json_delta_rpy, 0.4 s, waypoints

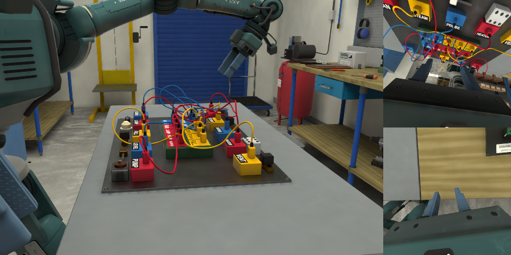R 330 -402 203, 38 18 -91, 42 -91 0, 36. L 462 407 217, -57 -13 -81, 27 -96 -4, 68. Base. Camera 486 -611 336, -12 95 -27, 99 12 0

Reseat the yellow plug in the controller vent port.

{"right": {"position": {"x": -0.2, "y": 0.7, "z": 0.7}, "rotation": {"roll": -0.1, "pitch": 0.3, "yaw": 0.0}}, "left": {"position": {"x": 0.0, "y": 0.7, "z": 1.8}, "rotation": {"roll": -0.4, "pitch": -0.3, "yaw": -0.2}, "grip": 0.73}}
